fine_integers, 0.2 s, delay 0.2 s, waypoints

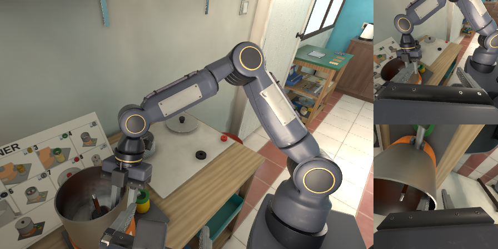R 515 12 204, 0 44 -90, -100 -1 -1, 30. L 363 104 368, 12 -88 -47, -99 -6 -14, 110. Base. Camera 303 266 689, 19 -79 -59, -96 -27 5
51503,1241,20384,-19786,19556,4501,2998,36324,10403,36837,15836,-16174,10994,11000,0,0,0

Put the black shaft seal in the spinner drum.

51491,1211,21850,-19774,19488,4402,2998,36336,10336,36846,15834,-16187,11003,11000,18,-54,6
